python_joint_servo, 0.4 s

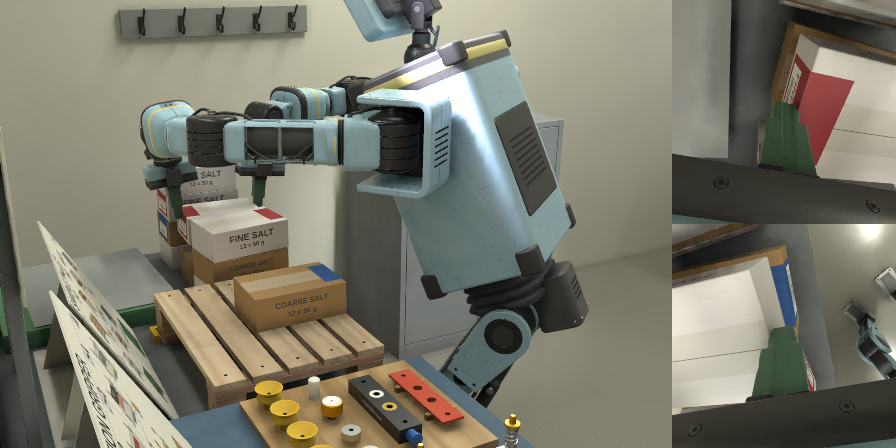R joints 112 9 -92 87 85 -82 117, 498 37 932, 7 9 -99, -62 -78 -12, 0. L joints 114 26 -95 63 99 -86 0, 618 188 935, -7 -9 -99, -60 -79 11, 0. Torso joints 430. Base. Camera -477 1497 1453, 44 -84 -31, -89 -46 -1
right.servo_j([1.952, 0.163, -1.598, 1.522, 1.488, -1.430, 2.038])
right.gripper.move(0.000)
left.servo_j([1.992, 0.447, -1.650, 1.102, 1.720, -1.501, -0.008])
left.gripper.move(0.000)
torso.move(0.430)
base.move(0.000, 0.000, 0.000)

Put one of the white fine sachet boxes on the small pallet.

right.servo_j([2.111, 0.152, -1.470, 1.492, 1.622, -1.562, 2.023])
left.servo_j([2.141, 0.425, -1.574, 1.068, 1.805, -1.689, 0.001])
